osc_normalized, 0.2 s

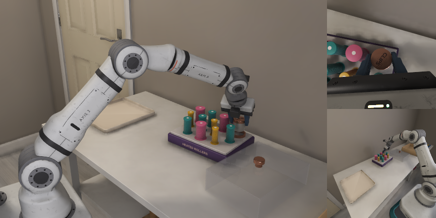R 775 -72 108, 43 26 -86, 52 -85 0, 45. Camera -99 -916 676, 49 77 -40, 84 -54 -1

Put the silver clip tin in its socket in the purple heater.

[0.000, -0.003, -0.010, 0.000, 0.000, 0.000, 0.28]
